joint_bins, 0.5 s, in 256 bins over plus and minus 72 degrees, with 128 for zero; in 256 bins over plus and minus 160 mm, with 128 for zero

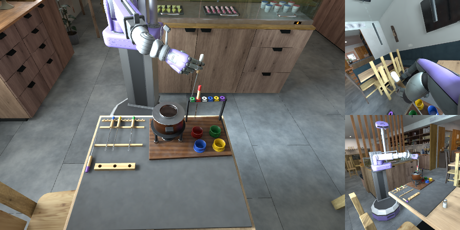R joints -32 92 63 67 -52 -10, 514 506 415, -42 77 -47, 82 55 17, 9, tips 16 35 122, 23 59 122, 6 58 123, -8 29 71, -16 29 62. Torso joints 697. Base. Camera 1221 511 841, -68 -11 -72, -18 98 3

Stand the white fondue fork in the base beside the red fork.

116 121 109 135 147 138 0 128 128 128 128 128 128 128 128 128 128 128 128 128 128 128 128 128 128 128
